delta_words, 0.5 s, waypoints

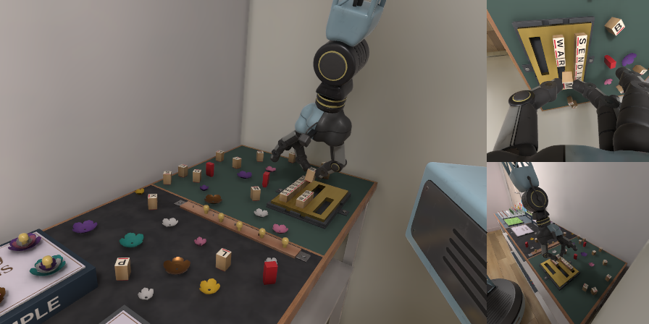R 191 293 722, 2 94 34, -77 -20 60, 14, tips 0 -20 175, 30 94 176, 0 17 178, -30 98 176. Base. Camera 394, 2 37 93, 100 -6 0

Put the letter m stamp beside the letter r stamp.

R right 10 down 18 away 2 cw 4 tipright 1 close 14t500518493i500500500m500472487r500500500 B500500500
